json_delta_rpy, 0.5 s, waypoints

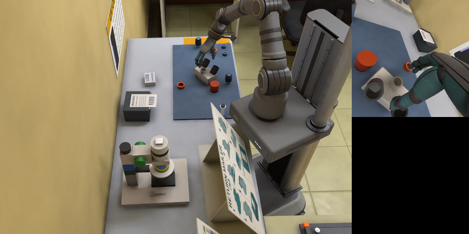R 120 -384 116, 0 0 -100, 98 18 0, 73, tips 13 -4 105, 18 82 105, 4 82 106. Base. Camera 792 702 1225, -27 -59 -76, -89 45 -3

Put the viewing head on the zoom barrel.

{"arm": {"position": {"x": 1.0, "y": 0.2, "z": -67.0}, "rotation": {"roll": 0.0, "pitch": -0.1, "yaw": -0.5}, "grip": 0.90, "thumb": {"thumb_x": 0.1, "thumb_y": 0.0, "thumb_z": 0.0}, "index": {"index_x": -0.1, "index_y": 0.0, "index_z": 0.0}, "middle": {"middle_x": 0.0, "middle_y": 0.2, "middle_z": 0.0}}, "base": {"forward": 0.0, "left": 0.1, "turn_left": 0.0}}
